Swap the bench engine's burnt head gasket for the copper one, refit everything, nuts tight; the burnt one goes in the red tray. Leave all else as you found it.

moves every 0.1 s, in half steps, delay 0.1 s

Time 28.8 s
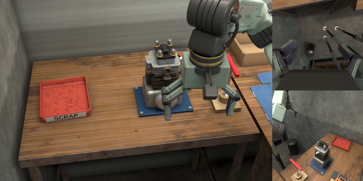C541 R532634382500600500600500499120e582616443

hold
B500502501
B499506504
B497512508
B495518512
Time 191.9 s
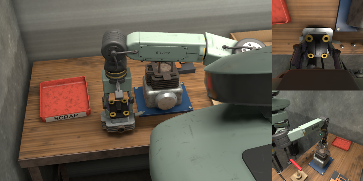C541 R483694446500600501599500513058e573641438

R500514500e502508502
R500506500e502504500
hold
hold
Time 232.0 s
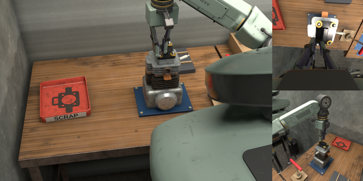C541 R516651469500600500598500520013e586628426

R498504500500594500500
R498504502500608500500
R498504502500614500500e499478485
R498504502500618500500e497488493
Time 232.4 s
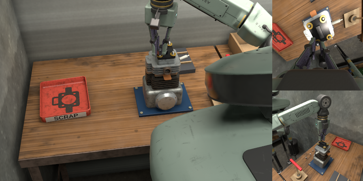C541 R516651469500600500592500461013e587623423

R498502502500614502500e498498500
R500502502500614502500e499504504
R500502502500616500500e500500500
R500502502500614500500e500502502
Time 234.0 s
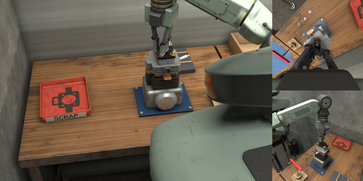C541 R516651469500600500418500557013e587621421

R500502498500612500500e501494494
R500502498500604500500e502500498
R500502498500566500500
R500502500498524500500
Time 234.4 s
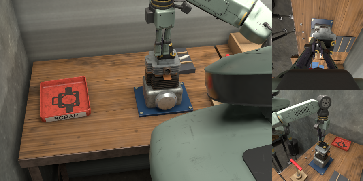C541 R517651469500600501486499599013e587621421

hold
R500502500500500500500
hold
R500502500500498500510
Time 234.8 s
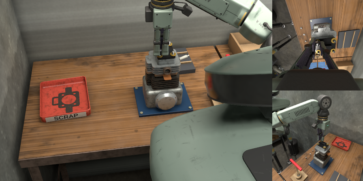C541 R517651469500600500497500600013e587621421

R500502500500496500508
R500500500500490500500e501510506
R500498500500468500500
R498498500500444500500
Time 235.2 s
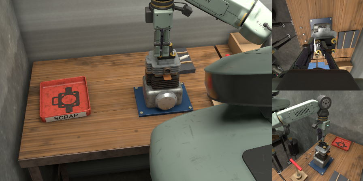C541 R517651469500600500494500600022e587621421

R498498500500416500500
R498500502500398500500
R498500502500388500500
R498500500500386500500
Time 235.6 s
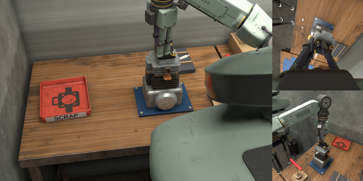C541 R516651469500600500442500581022e586627425

R498500498500388500500e495518513
R500500500500388500500e499504504
R500500500500388498500e500498500
R500500500500388498500e500498498
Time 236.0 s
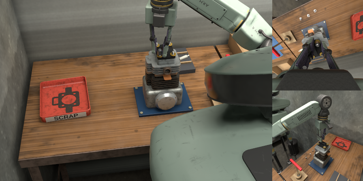C541 R516651469500600500401500511021e586631428

R500500500500386500500e500500498
R500500500500388500500e500500498
R500500500500386500500e502500498
R500500500500388500500e502500500
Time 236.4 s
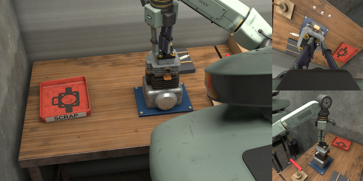C541 R516651469500600500425500434021e585631428

R500500500500386500500e502502500
R500500500500388500500e500502500
R500500500500388500500e500500500
R500500500500386500500e500498500
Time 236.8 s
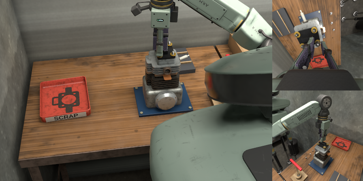C541 R516651469500600500498500400021e586631428

R500500500500386500500e500500500
R500500500500386500500e500500500
R500500500500388500500e500500500
R500500498500388500500e500498498
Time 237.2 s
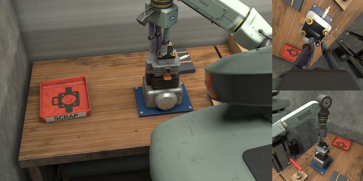C541 R516651469500600500573500432021e586631428

R500500498500384500500e500500498
R500500498500388500500e500500500
R500500498500392500500e502500500
R502500498502404500487e502498498
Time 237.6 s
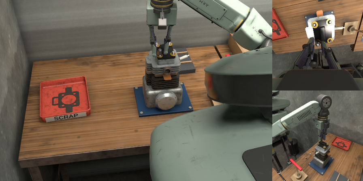C541 R516651469500600500600500507021e586631428

R502498500502438500500
hold
R500500500500518500500
R498500500500552500500
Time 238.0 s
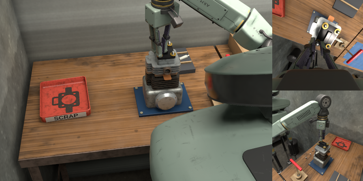C541 R517650469500600500586500552014e586631428

R498502500498582500500e502468480
R498502500500602500494
R498502500500610500500
R498502502500612500500
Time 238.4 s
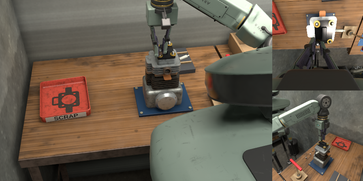C541 R516650469500600500600500499014e587625424

R498500502500614500500e498484491
R498500502500614500500e498500502
R500500502500612500500e500500500
R500500502500614500500e500502502
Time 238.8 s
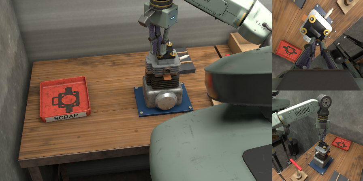C541 R516650469500600500567500426014e586621422

R500500502500614500500e500500500
R500500502500612500500e500500500
R500500502500612500500e500502500
R502502502500614500500e500500498
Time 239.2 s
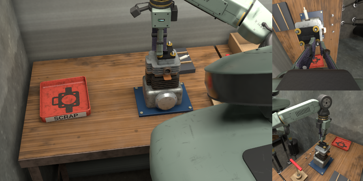C541 R516650469500600500491500400014e586621422

R502502502500612500500e502504500
R502502502500614500500e502500500
R502502500500612500500e502502500
R502502500500612500500e502504500
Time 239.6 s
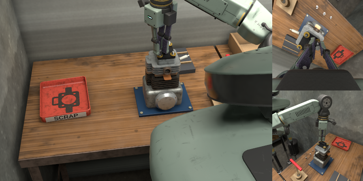C541 R516650469500600500420500441014e586621422

R502502500500614500500e502500498
R502502500500612500500e502502500
R502502500500614500500e502500498
R502502498500614500500e502502500
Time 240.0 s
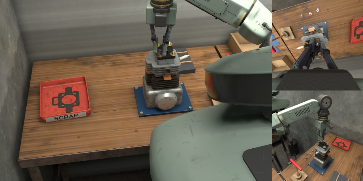C541 R516651470500600500402500519014e586622422

R502502498500616500500e501494494
R502500498500612500500e501496496
R500500498500614500500e500500500
R500500498500606500500e500498498
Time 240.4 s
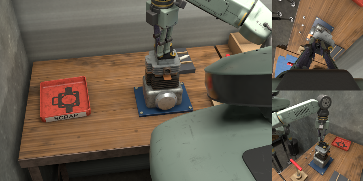C541 R517651469500600500449500586014e587621421

R500500498500568500500
hold
hold
R500500500
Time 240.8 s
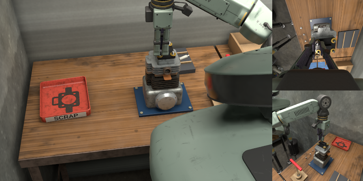C541 R517651469500600501497499600014e587620421

R500500500500500500510
R500500500500498500507
R500500500500490500500
R500500500500468500500
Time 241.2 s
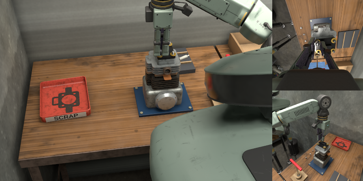C541 R517651469500600500496500600020e587620421

R498500502500444500500
R498500502500418500500
R498500500500398500500
R498500500500390500500e495540530
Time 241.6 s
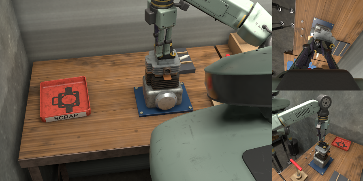C541 R516651469500600500450499587021e587624423

R498500500500388500500
R498502500500388498500e495520515
R500502498500386498500e497506503
R500500498500386498500e498500500
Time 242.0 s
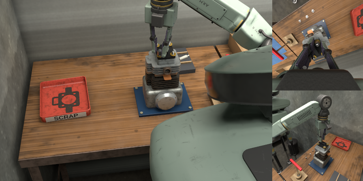C541 R516651469500600500402500522021e586631428

R500500500500386500500e500500500
R500500502500386500500e500498500
R500500500500388500500e500498500
R500500500500388500500e500500500
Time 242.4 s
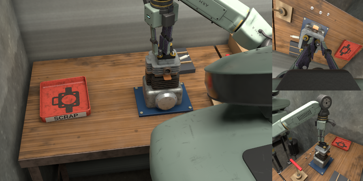C541 R516651469500600500418500443021e586631428

R500500500500384500500e500500500
R500500500500386500500e500500500
R500500500500388500500e500500500
R500500500500386500500e500500500
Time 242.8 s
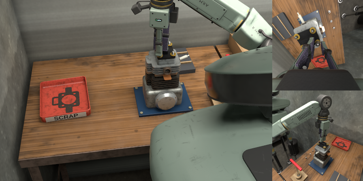C541 R516651469500600500488500401021e586631428

R500500500500386500500e500500500
R500500500500386500500e500500500
R500500500500386500500e500500500
R500500500500386500500e500500500
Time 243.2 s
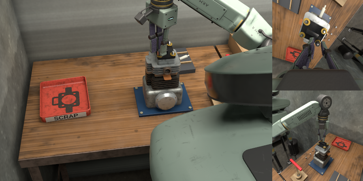C541 R516651469500600500565500424021e586631428

R500500498500386500500e500500498
R500500498502388500500e500500500
R500500498502388500500e502500498
R502500498500392498500e500498500
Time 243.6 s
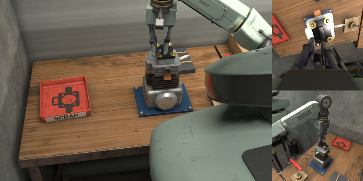C541 R516651469499600500600501498021e586631428

R502498498500406498488e500498498
R500498500500440500500
R500500500500478500500
R500500500500518500500
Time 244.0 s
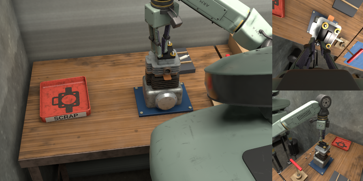C541 R516650469500600500586500551014e586631428

R498500500500552500500e503478486
R498500500500582500500
R498500500500602500494
R498500502500610500500
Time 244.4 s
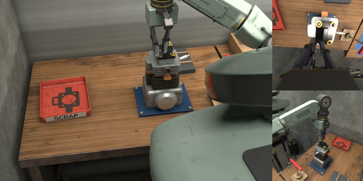C541 R516650468500600500599500510014e586627426

R498500502500614500500
R498500502500614500500e501482486
R500500502500612500500e500498498
R500500502500614500500e500498498
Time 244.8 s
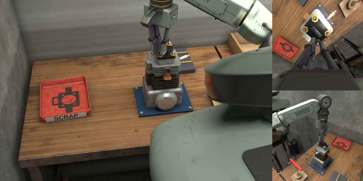C541 R516650469500600500575500433014e586621422

R500500502500614500500e500502502
R500500502500614500500e500500500
R500500502500612500500e500500500
R502500502502612500500e502504502
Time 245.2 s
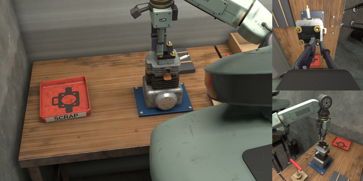C541 R516650469500600500500500400014e586621422

R502500502500614500500e500500498
R502500502500614500500e500502500
R502500500500614500500e500498500
R502500500500614500500e502500500
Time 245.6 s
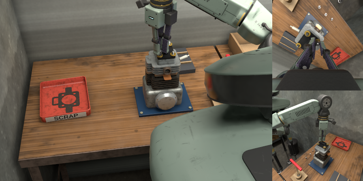C541 R516651469500600500426500432014e586622422

R502500500500614500500e502502502
R502500500500612500500e500498498
R502500500500612500500e500502500
R502500498500614500500e500500498
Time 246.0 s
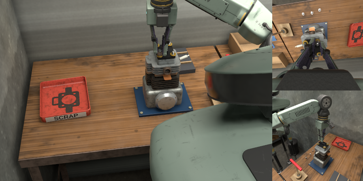C541 R516651470500600500400500510014e586621422

R502500498500612500500e502500500
R502500498500612500500e501494496
R500500498500614500500e501496496
R500500498500614500500e500500498
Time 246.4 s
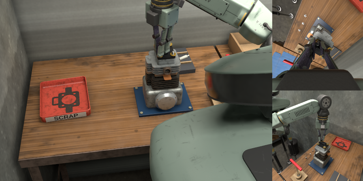C541 R517651469500600500440500580014e587621421

R500500498500606502500e502498498
R500500498500568502500
R500500500500526500500
hold
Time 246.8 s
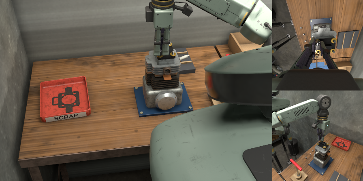C541 R517651469500600500496500600014e587620421

hold
R500500500500498500510
R500500500500490500507
R500500500500470500500
